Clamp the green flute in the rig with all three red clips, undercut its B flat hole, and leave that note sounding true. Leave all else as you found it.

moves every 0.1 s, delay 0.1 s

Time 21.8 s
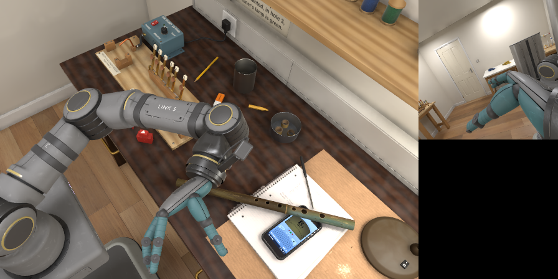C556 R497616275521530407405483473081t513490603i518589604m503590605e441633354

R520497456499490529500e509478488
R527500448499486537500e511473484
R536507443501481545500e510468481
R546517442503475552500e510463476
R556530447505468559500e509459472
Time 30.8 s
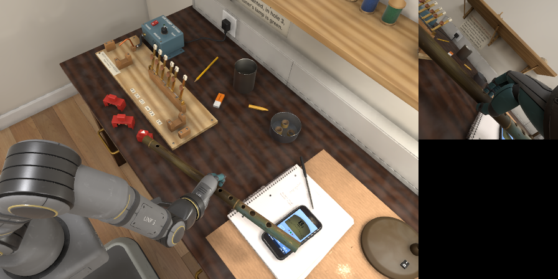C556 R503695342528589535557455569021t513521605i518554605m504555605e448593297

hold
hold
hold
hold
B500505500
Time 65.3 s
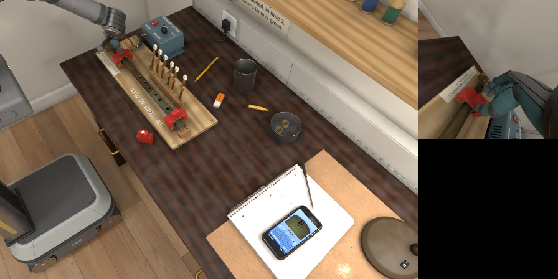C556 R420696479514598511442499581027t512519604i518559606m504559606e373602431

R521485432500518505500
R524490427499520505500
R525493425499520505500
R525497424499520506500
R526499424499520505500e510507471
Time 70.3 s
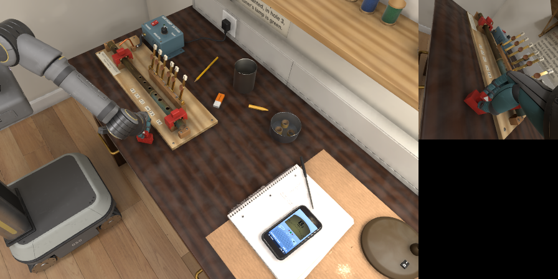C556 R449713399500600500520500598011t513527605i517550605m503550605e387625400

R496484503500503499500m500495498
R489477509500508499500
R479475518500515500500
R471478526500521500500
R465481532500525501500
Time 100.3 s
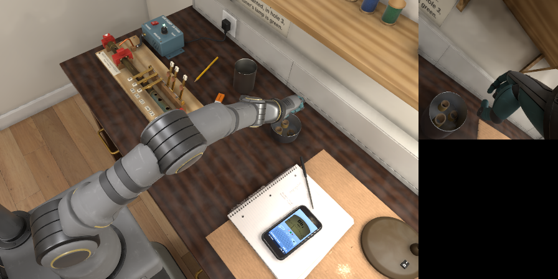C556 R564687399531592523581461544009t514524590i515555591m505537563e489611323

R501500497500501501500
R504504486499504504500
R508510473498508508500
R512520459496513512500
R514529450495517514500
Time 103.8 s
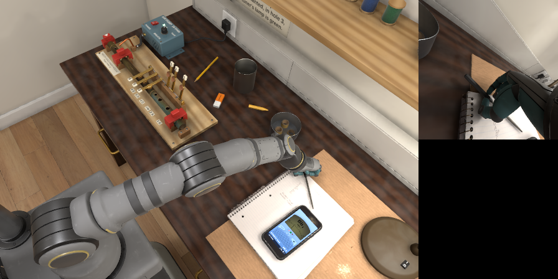C556 R576722366504600500600496504004t514528590i515552592m505537563e498632321

Rt500498500i500497499
Rt501500499i501495498m500500498
Rt501501499i501494498m500500497
Rt501502499i501495498
Rt500502500m500500497
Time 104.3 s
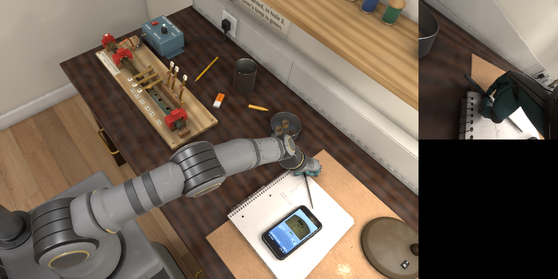C556 R576722366504600500600497504001t515528589i516547590m505537560e498632321

Ri500498500m500500497
hold
Rt500502500i500498500m500500497
Ri500497500
hold
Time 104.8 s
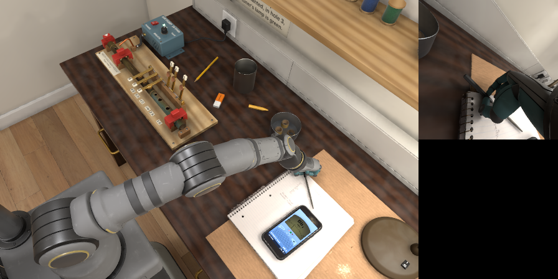C556 R576722366504600500600496504000t515529589i516546591m505537556e498632322

R500500499t501503499
R499495499m500500501
R499489499m500500502
R500480500m500500503
R500474500t500504499i501496498
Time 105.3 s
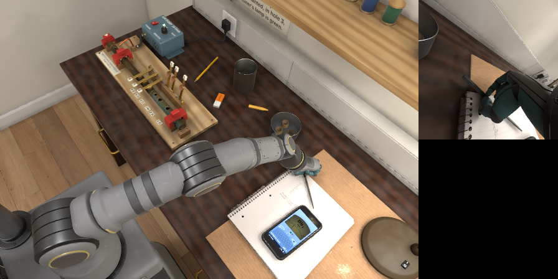C556 R576720366503600500600497504000t515529589i516546591m505537557e498630321

R500477500m500501500
R500483500t500505499i501495498m500500498
Rt500506498i501494497
Ri501493496m500500498
Rt500507497m500500498
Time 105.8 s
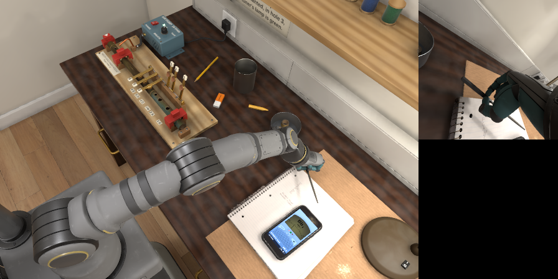C556 R576714366503600500600497504000t515530590i516546592m505537556e497626320

hold
Rt501507497m500501498
hold
R498498501
R487494508504500498500
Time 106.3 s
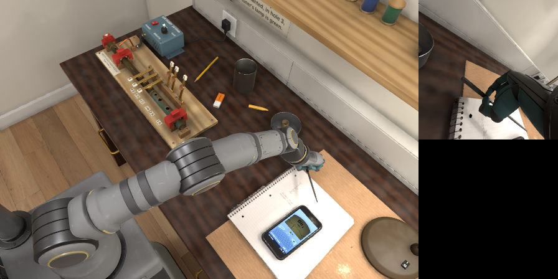C556 R576714366503600500600497504000t515530590i516546592m505538553e497626320

R473489517508500496500
R458482527512499495500
R447477533515499494500
R440473536517498494500
R437471537518498493500
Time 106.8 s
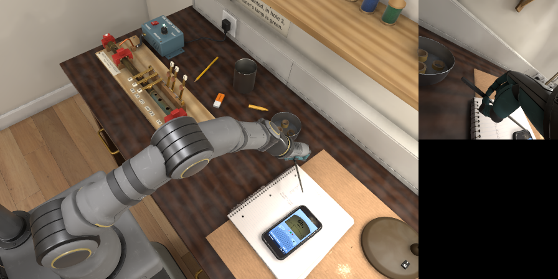C556 R563708375510599513599489505000t515530590i516546592m505538553e489613325

R437470538519498493500
R437469538519498493500t501508496i502491495m500500499
R438469539519498492500t501510495i502490494
R438468540519498492500t501511494i502489493
R438468541519498492500t501513493i503487491
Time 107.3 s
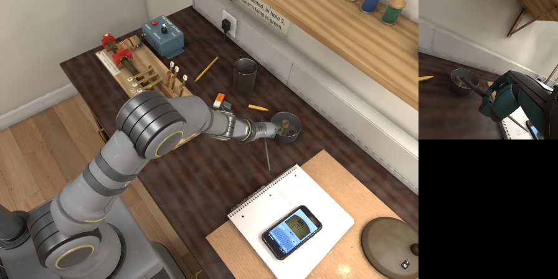C556 R537695391520590538597477503000t515530590i516545592m505538552e479601325

R438468541519498492500t501514492i502486490
R438469540519498492500t502515492i503486490
R437471540518498492500t501511494i502489493
R437472540518499492500t500507497i501493496
R437473540518499491500
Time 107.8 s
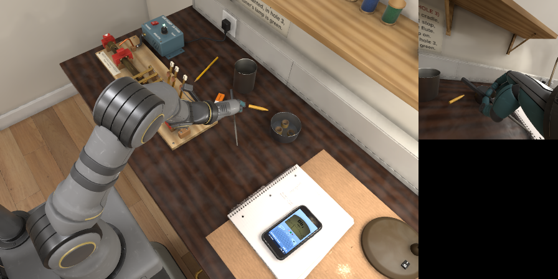C556 R514684407527576558594467499000t515530590i516545592m505538552e472597328

R437474540518499491500
R437476540518498491500
R436478541518498491500
R436480541518499491500e484520531
R435483542518499491500
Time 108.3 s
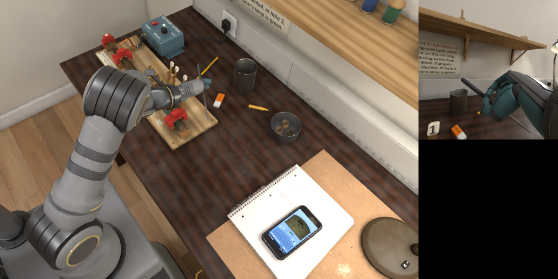C556 R491674422534558574590458492000t514530590i516545592m505538552e465600337

R435486542518499491500
R434490542518499491500
R433494542518499491500
R433501542518499491500
R434508542518499491500
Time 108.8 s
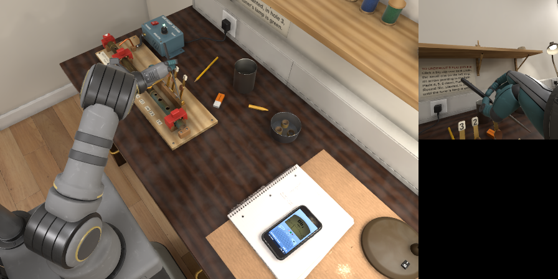C556 R468671437538538584586451483000t514530590i516545592m505538552e455613351

R437518539518499491500t501508496i502492495
R442524535517499491500
R453527527514499493500t501509495i501491494
R465525520511499494500t502511494i499490493
R479518512508499496500t502512493i499489492
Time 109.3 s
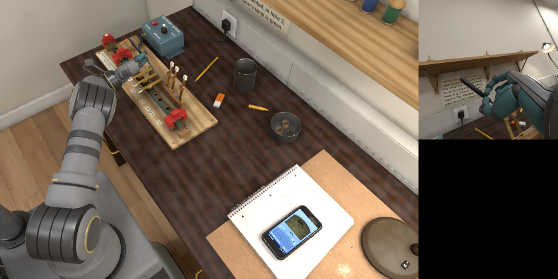C556 R448678450540516590581447473000t514530590i517545592m505538552e438637361

R489511506t502511494i501489493
R495505502t501507496i501493496
hold
R500500500
hold
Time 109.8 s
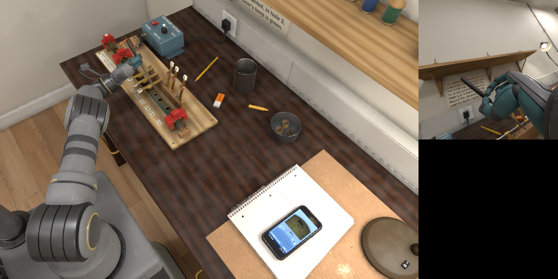C556 R444681452540511591580447471000t515530590i517545592m505538552e434644361

R501500500
hold
hold
hold
hold
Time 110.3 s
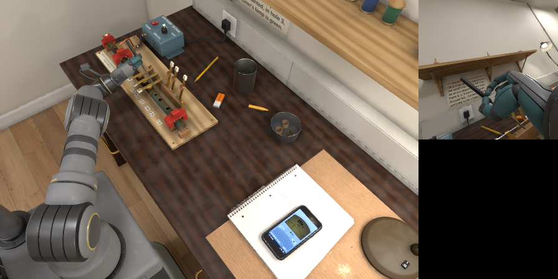C556 R444681452540511591580447472000t515530590i517545592m505538552e434644361

hold
hold
hold
R503499500498503505500
R505500501496506510500
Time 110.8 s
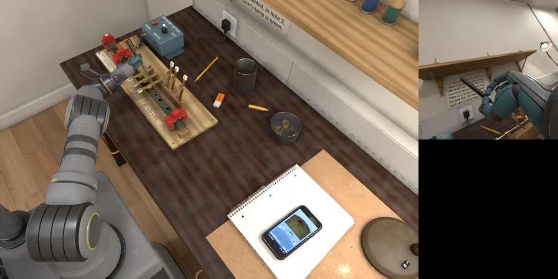C556 R445681452541513590580448471000t515530590i517545592m505538552e434644361

R506500502496507512500
R505500501497506510500
hold
R502499500
hold
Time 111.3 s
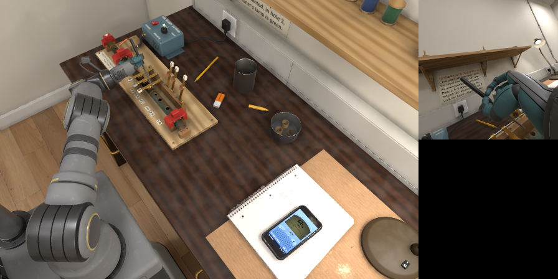C556 R446682452544520587583455468000t515530590i517545592m505538552e434643361

hold
hold
Rt502507496
hold
hold
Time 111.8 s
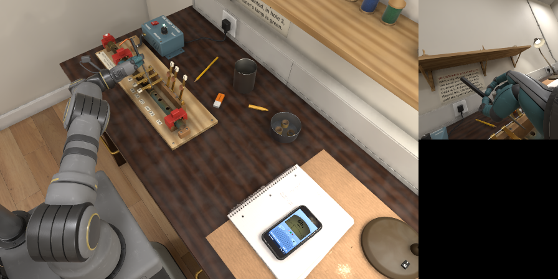C556 R446682452545520587583455468000t515530590i517545592m505538552e434643361

hold
hold
R502503496
R503507493499500500500
R505509492
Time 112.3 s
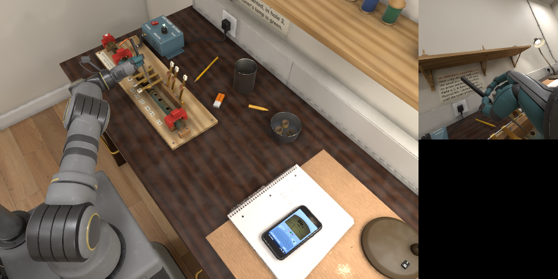C556 R446683451545520587583455468000t515530590i517545592m505538552e435643361

R506510492
R506509494
R506509495
R505509495
R505509495500500499500
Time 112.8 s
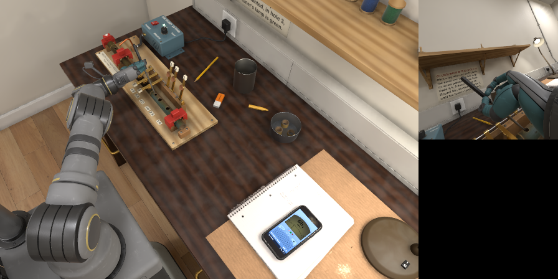C556 R448686450544521587583455468000t515530590i517545592m505538552e436644361

R504509496499500499500
R503509497498499498500
R502509498497497498500
R501510499496494497500
R501510500496490497500
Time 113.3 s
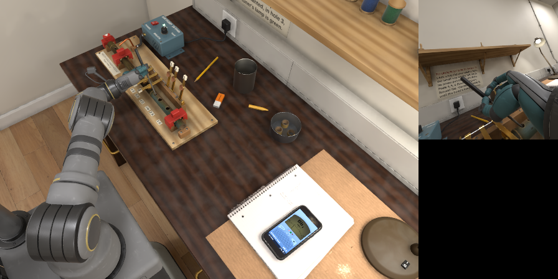C556 R449690449542522588583452472000t515530590i517545592m505538552e437645361

R501510500496487498500
R501510501497486499500
R501509501497485500500
R500507502497486500500
R500505502496488500500
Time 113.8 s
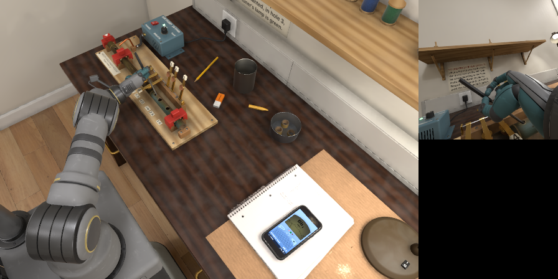C556 R448694449528525593585449488000t515530590i517545592m505538552e441641361

hold
hold
R500501500
R501500500500499500500
hold
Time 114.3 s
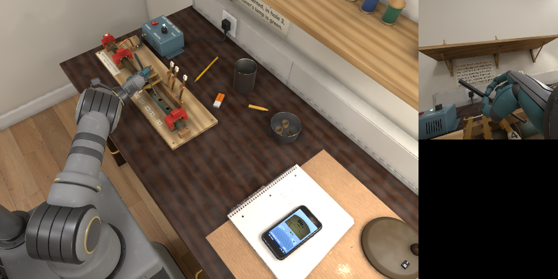C556 R448695450522528594586449495000t515530590i517545592m505538552e442639361

hold
R497493505
R494490508
R500498500
R507510491
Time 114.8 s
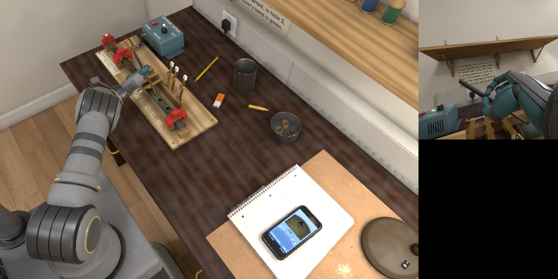C556 R447693451522528594586449495000t515530590i517545592m505538552e442639361

R503503496t503508496
R495490507
R497494504
R505507493
R504504496
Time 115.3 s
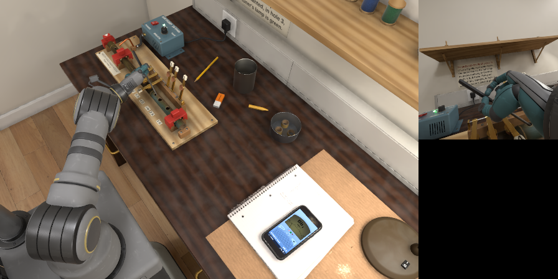C556 R447693451522528594586449495000t516530590i517545592m505538552e442639361

R497492506
R498495503
R505507493
R503503496
R496491506
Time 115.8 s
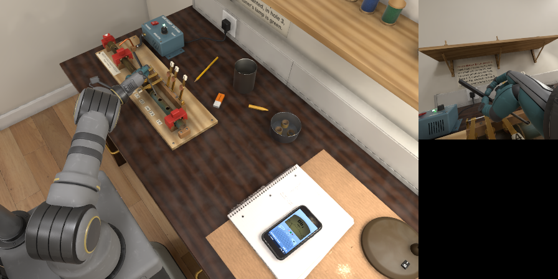C556 R448695450522528594586449495000t516530590i517545592m505538552e442639361

R498495503i500492495
R505507493i500493495
R504504496i500493496
R496492506i501494496
R498495503t502509495i501492495
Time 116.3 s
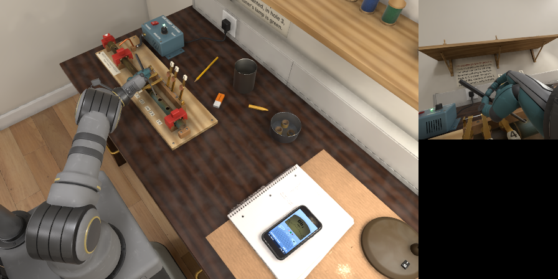C556 R448694450522528594586449495000t516530590i516545592m505538552e442639361

R505507493t502510495i502491494
R504504496t502507497i502494496
R496492506t502508496i502492495
R498495503t502510495i502490494
R505506493t501507497i500492495
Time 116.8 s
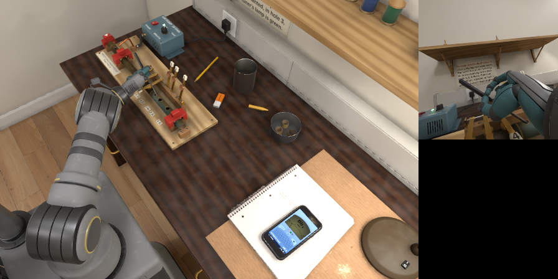C556 R447693452522527594586449495000t517530590i518546593m505538552e441639361

R504503496
R496491506i501493495
R498495503i499492495
R505507493
R504504496
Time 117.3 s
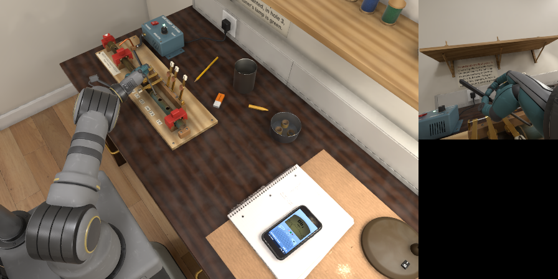C556 R448694450522528594586449495000t516530590i515545592m505538552e442639361

R496492506t502508496i502492495
R498495503t501510495i502490494
R505507492t501509496i502491494
R504504495t500507497i500492495
R496492506t501507497i501493495
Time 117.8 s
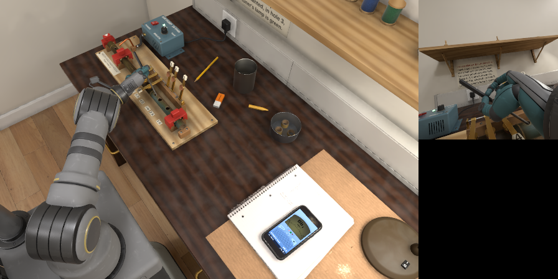C556 R448695450522528594586449495000t516530590i515546592m505538552e442639361

R498495503t502508496i502492494
R505507493t502506497i502493495
R504503496
R496491506t500507497i500492495
R498495503
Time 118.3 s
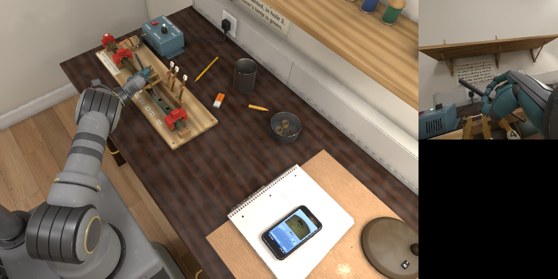C556 R448694450522528594586449495000t517530590i517546592m505538552e442639361

R505507493
R504504496
R496492506
R498495503
R505507493
